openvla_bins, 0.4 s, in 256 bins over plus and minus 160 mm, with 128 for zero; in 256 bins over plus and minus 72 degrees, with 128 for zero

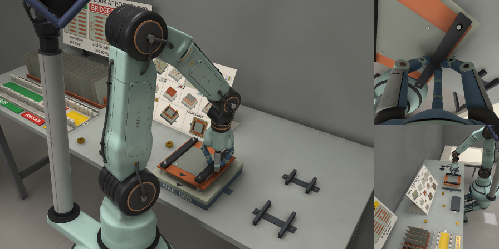R 93 126 1159, -3 80 60, 80 39 -46, 18, tips 0 -22 147, 10 10 144, -10 10 144. Base. Camera 853, -4 -83 -56

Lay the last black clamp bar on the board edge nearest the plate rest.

128 133 132 128 128 128 3 128 128 128 129 128 128 127 128 128 128 128 128
